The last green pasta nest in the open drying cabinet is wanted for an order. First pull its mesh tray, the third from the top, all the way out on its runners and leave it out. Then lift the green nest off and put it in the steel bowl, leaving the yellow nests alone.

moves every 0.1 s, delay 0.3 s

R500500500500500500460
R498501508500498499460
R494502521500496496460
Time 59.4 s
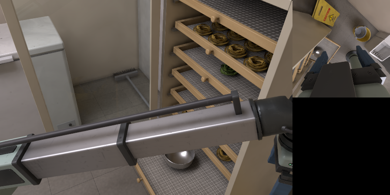C540 R579642340500600500468500405094e556593342

R489503535500494493500
R486504545501492492460
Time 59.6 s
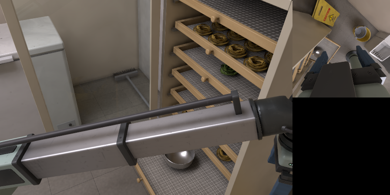C540 R579642340500600500468500405094e556593342

R484505551501490491462
R484505554501489490500
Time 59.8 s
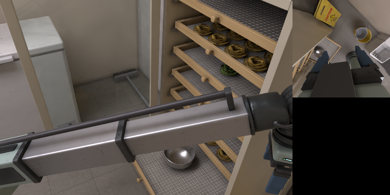C540 R578643346504600500471501404083e554593346

R484505555501489490500
R486505553501490491500
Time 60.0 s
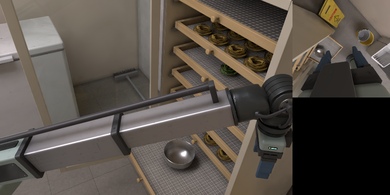C540 R575644356509600501478503403065e548595353

R486504555501490490500
R487504555501490490500
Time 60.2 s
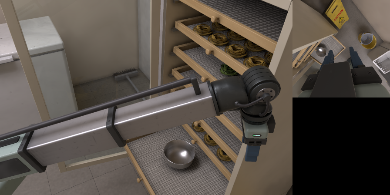C540 R571645367517599503486505401047e540596363

R486504556501490490500
R487505555501490491500
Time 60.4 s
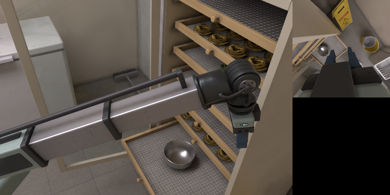C540 R568646378523597504493506400041e534598372

R488504554501490491500
R488504557501490490500
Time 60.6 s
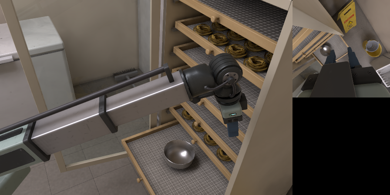C540 R566647390529595507501507400041e527600381

R488504556501490490500
R489504555501490491500
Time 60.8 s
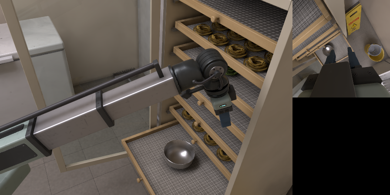C540 R563648401535593510509507401041e521602389

R490504556501490491500
R489504556501490490500
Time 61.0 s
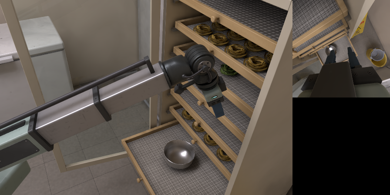C540 R560648413541590513516506402041e515604398

R489504553501490491500
R490504549501491492500
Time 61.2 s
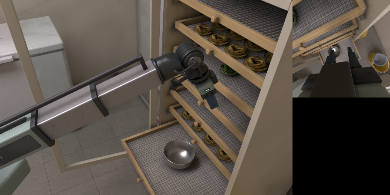C540 R558649425546587516524505403041e510607407

R492503542501492493500
R493502537501493493500
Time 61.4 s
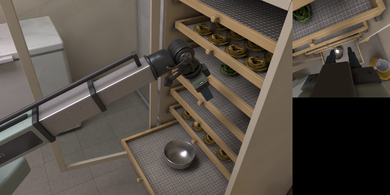C540 R556650436551584520531504405041e506609415

R494502530500494495500
R495502524500496496500
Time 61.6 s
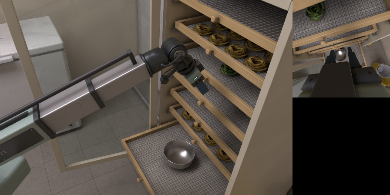C540 R554651446554581524537503407041e502612422

R497501514
R499500506501499499500
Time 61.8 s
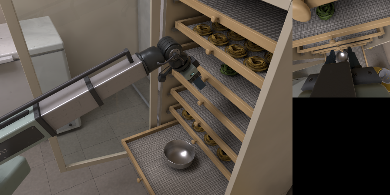C540 R552651453556578527542501409041e499614427

hold
hold
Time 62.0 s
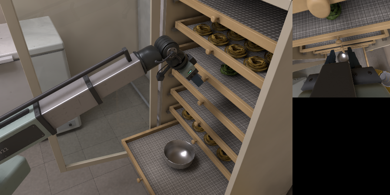C540 R551651458557577528544500410041e497615431

R502501500
R510505503
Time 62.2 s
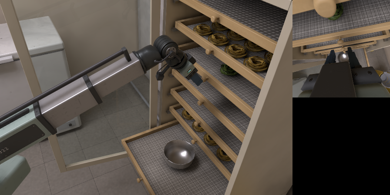C540 R551651459558577529544500410041e497615432

R519510507
R522511509
